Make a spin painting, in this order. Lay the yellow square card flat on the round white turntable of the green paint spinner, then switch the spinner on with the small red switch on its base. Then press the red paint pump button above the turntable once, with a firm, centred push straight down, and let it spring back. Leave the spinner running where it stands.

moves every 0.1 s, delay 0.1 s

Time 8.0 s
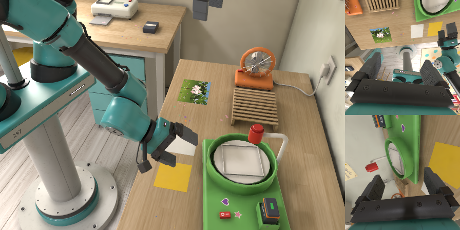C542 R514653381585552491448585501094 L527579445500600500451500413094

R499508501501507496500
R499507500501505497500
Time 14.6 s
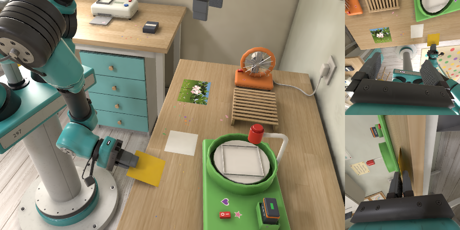C542 R477675389593531480470595506000 L527579445500600500451500413094

hold
hold
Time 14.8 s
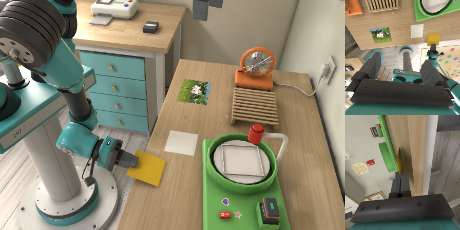C542 R477675389593531480470595506000 L527579445500600500451500413094

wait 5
R504491500
R508481500
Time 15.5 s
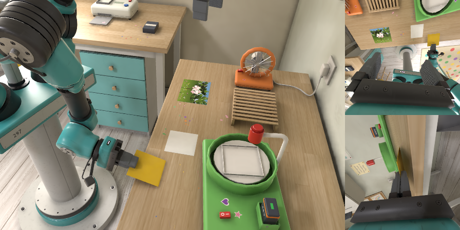C542 R478674389593531480470595506000 L527579445500600500451500413094

R515473500500500501500
R522468499500499502500
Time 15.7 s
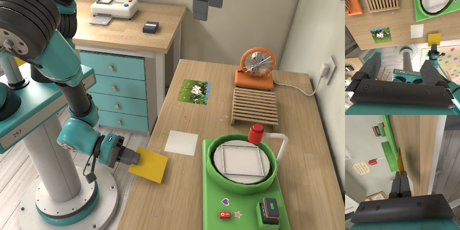C542 R481668389593531480469595506000 L527579445500600500451500413094

R532470499501497505500
R541476500501495507500
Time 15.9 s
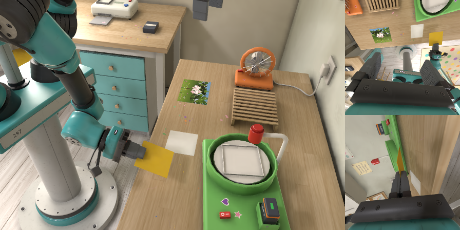C542 R490660388592536483465593506000 L527579445500600500451500413094

R546480499501495508500
R547481499501495508500
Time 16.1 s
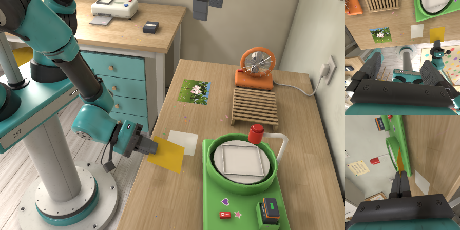C542 R501656388590541487459591505000 L527579445500600500451500413094

R548483499501495507500
R549486499501495506500
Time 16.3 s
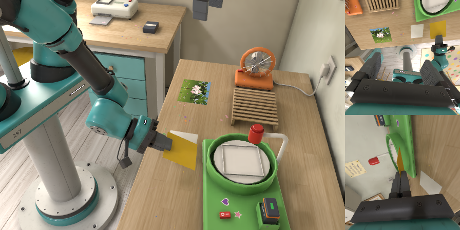C542 R511652388589546491455589504000 L527579445500600500451500413094

R546490499501496505500
R543494498500498504500
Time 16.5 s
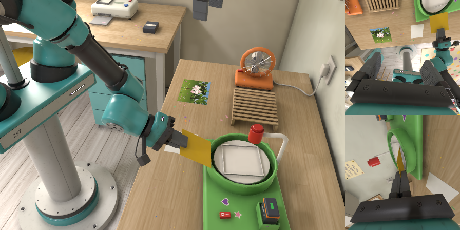C542 R519650388587548493452588504000 L527579445500600500451500413094

R542499497500499502500
R543501497
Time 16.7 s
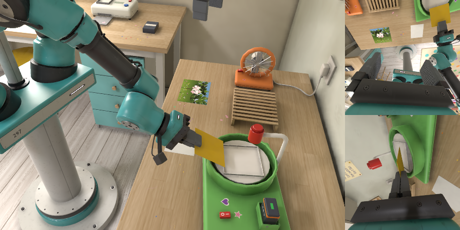C542 R528650388587550494450587503000 L527579445500600500451500413094

R543503497
R541503497500500500500
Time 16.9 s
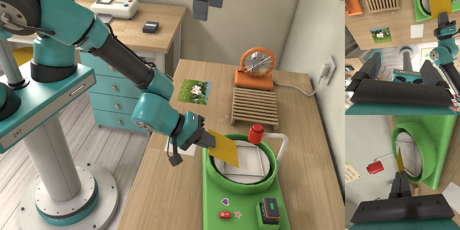C542 R538650387587550494450587503000 L527579445500600500451500413094

R534503497
R524502498
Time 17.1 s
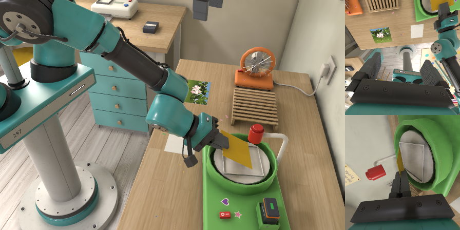C542 R546651387586550494450587503000 L527579445500600500451500413094

R513501499500500500500
R504500499
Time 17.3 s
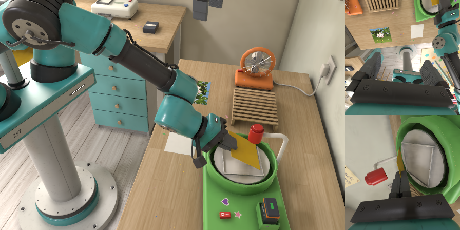C542 R549651387586550494450587503000 L527579445500600500451500413094

hold
hold
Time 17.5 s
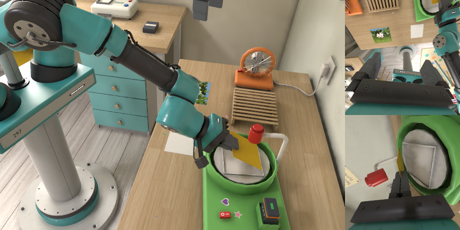C542 R549651387586550494450587503000 L527579445500600500451500413094

hold
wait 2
R502506500
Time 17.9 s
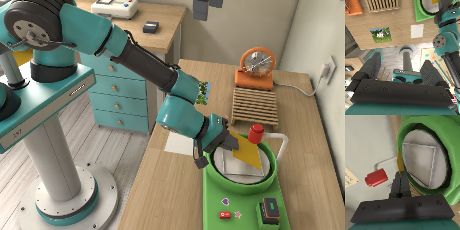C542 R549651387586550494450587503000 L527579445500600500451500413094

R504511499
R503511499
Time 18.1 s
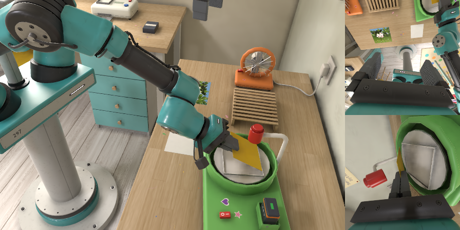C542 R550654386586550494450587503000 L527579445500600500451500413094

R501508500
hold
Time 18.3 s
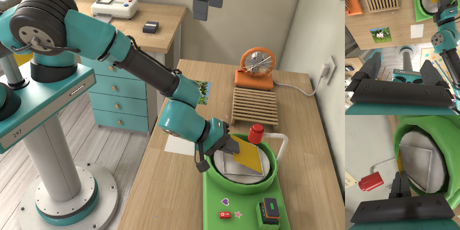C542 R550655386586550494450587503000 L527579445500600500451500413094

R500502500
hold
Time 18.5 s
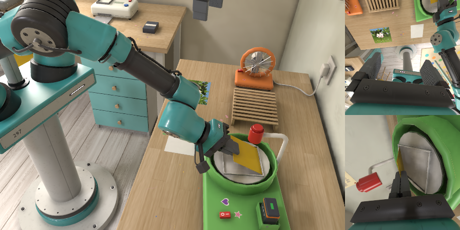C542 R550656386586550494450587503000 L527579445500600500451500413094

hold
hold
R500500500500500500530
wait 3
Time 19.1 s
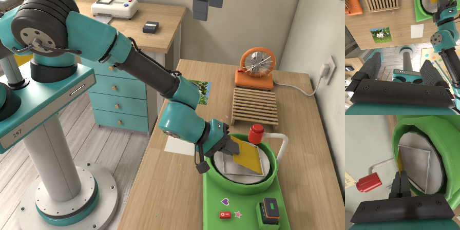C542 R550656386586550494450587503003 L527579445500600500451500413094

hold
hold
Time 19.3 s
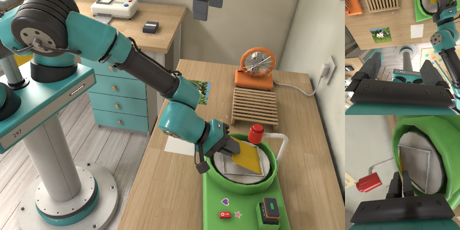C542 R550656386586550494450587503017 L527579445500600500451500413094

hold
hold
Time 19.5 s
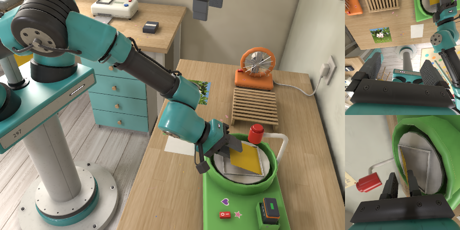C542 R550656386586550494450587503030 L527579445500600500451500413094

R498503500500500501500
R495508501500500503500
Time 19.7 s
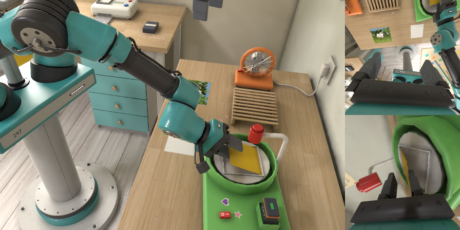C542 R550656386586550494450586503030 L527579445500600500451500413094

R492510500501500505500
R490508500501500506500
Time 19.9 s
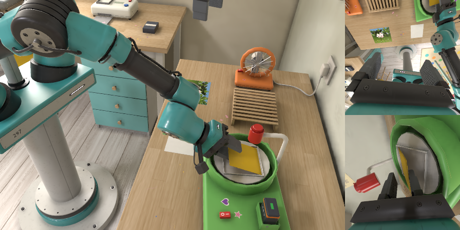C542 R549658387585552494448585503030 L527579445500600500451500413094

R488504501500500505500
R487499502500499504500
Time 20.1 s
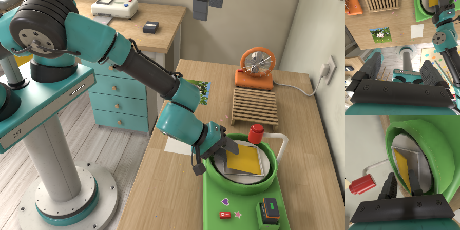C542 R546660387582557494444582504030 L527579445500600500451500413094

R486493501501500503500
R485487500
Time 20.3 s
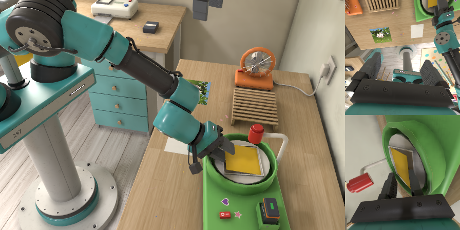C542 R543658387581558495442581504030 L527579445500600500451500413094

R489488501
R495493500
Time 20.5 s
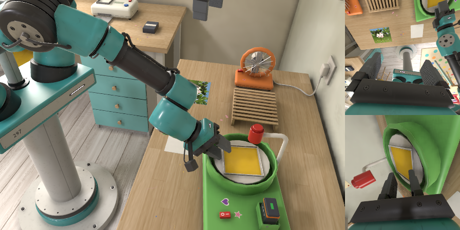C542 R540656387581559495442581504030 L527579445500600500451500413094

R499499500
hold
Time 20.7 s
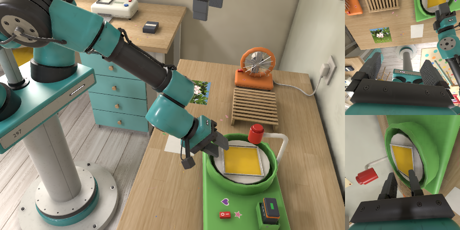C542 R540655387581559495441581504030 L527579445500600500451500413094

hold
R500500491500500500470
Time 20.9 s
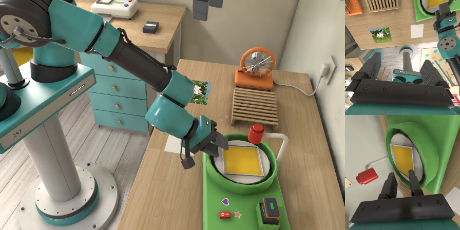C542 R540655387581559495441581504030 L527579445500600500451500413094

R501501481500500499500
R502502469500500498500
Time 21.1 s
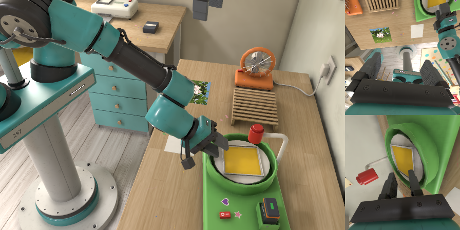C542 R540655384581559495442581504020 L527579445500600500451500413094

R502504460499499497500
R502504453499500497500
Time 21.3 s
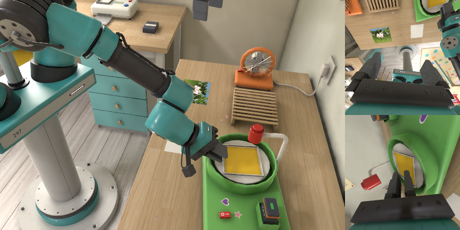C542 R540656377582557495443582504002 L527579445500600500451500413094

R502504453500500497500
R502506456500500497500
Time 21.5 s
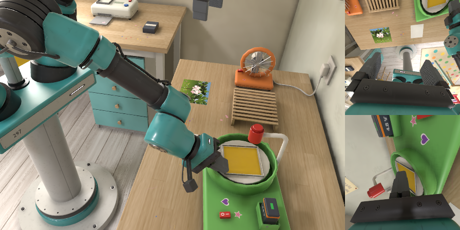C542 R541656366583556495445583503000 L527579445500600500451500413094

R502509462500500497500
R502514469
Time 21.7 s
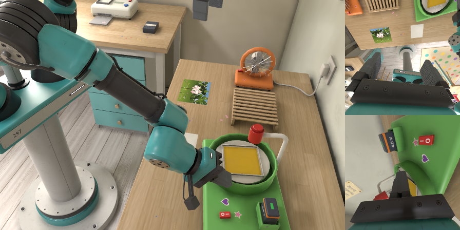C542 R542658357584554495446584503000 L527579445500600500451500413094

R501518475
R500517481
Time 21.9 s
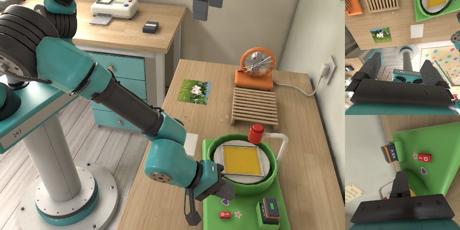C542 R542662351584553495447585504000 L527579445500600500451500413094

R500514485
R500507492
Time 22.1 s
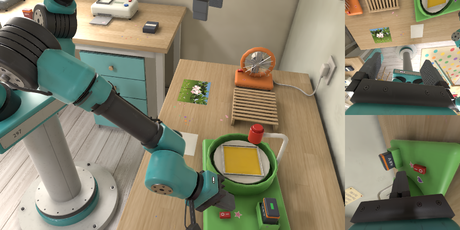C542 R542665347585553495447585504000 L527579445500600500451500413094

R500503498
hold
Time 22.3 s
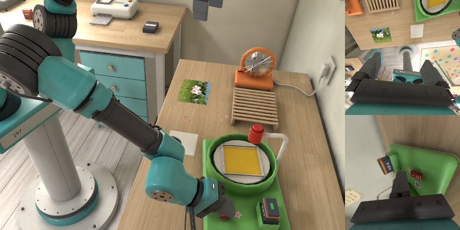C542 R542666346585553495447585504000 L527579445500600500451500413094

hold
hold
hold
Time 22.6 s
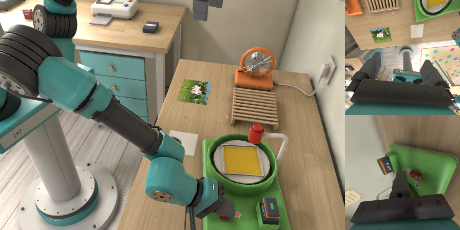C542 R542666346585553495447585503000 L527579445500600500451500413094

hold
R499504500
R498508500
R498509500
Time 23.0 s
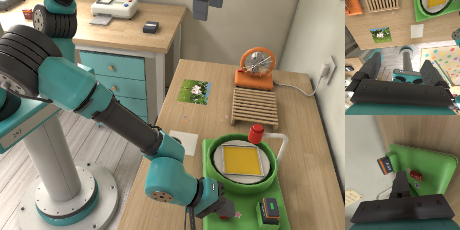C542 R542668346585553495447585503000 L527579445500600500451500413094

R499508500
R500508500
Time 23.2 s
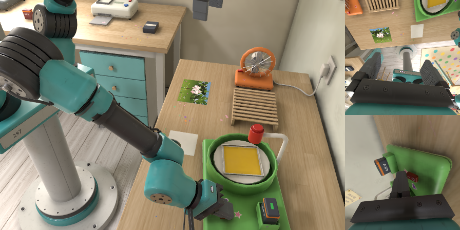C542 R542670346585553495447585503000 L527579445500600500451500413094

R499508500
R498507500
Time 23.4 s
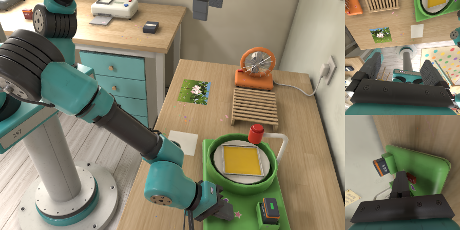C542 R542670346585552495448585503000 L527579445500600500451500413094

R498504500
R498497500
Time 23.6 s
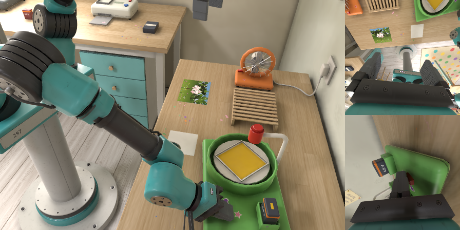C542 R542671346585552495448585503000 L527579445500600500451500413094

R498490500
R499484500
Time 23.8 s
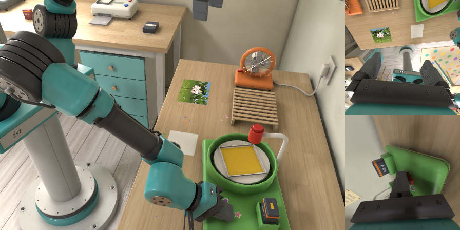C542 R541670346585553495447585504000 L527579445500600500451500413094

R500483501
R500490500
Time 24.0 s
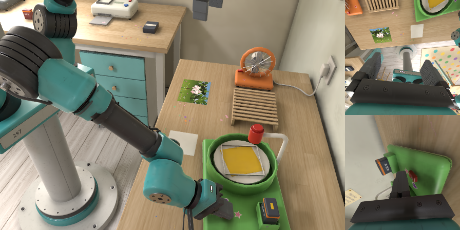C542 R541665346585553495447585503000 L527579445500600500451500413094

L500500500
hold
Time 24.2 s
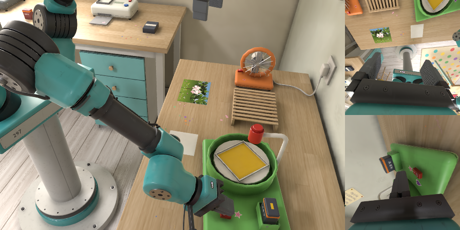C542 R541664346585553495447585503000 L527579445500600500451500413094

R500500500
hold
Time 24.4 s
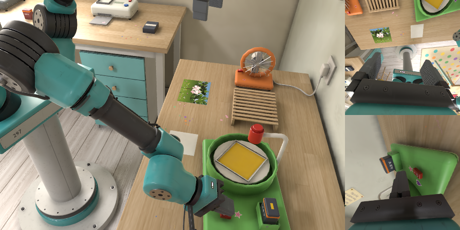C542 R541664346585553495447585503000 L527579445500600500451500413094

hold
hold
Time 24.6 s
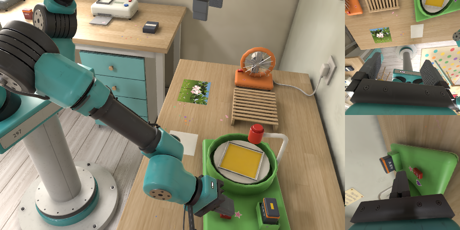C542 R541664346585553495447585503000 L527579445500600500451500413094

hold
hold
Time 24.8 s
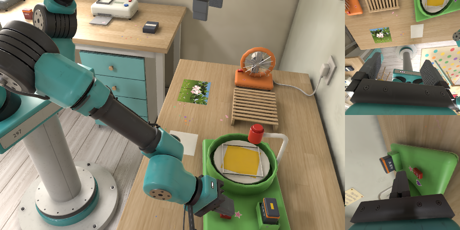C542 R541664346585553495447585503000 L527579445500600500451500413094

hold
hold
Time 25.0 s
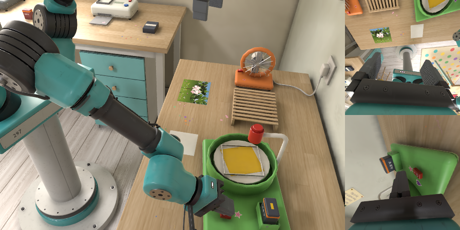C542 R541664346585553495447585503000 L527579445500600500451500413094

R501492504498499499500
R503482508496498498500
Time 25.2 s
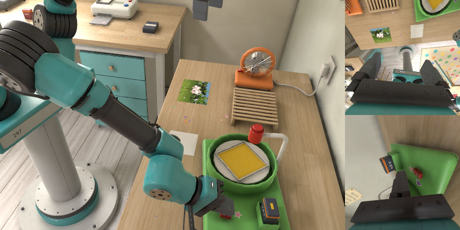C542 R541663346585553495448585502000 L527579445500600500451500413094

R505470512493497496500
R506462516491496495500
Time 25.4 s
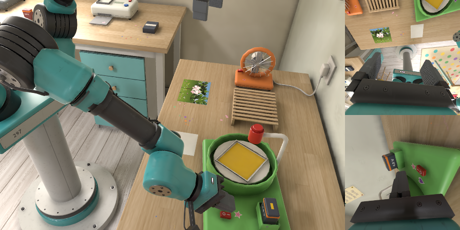C542 R542657349586550494450587497000 L527579445500600500451500413094

R507456518491496495500
R507455519491496495500
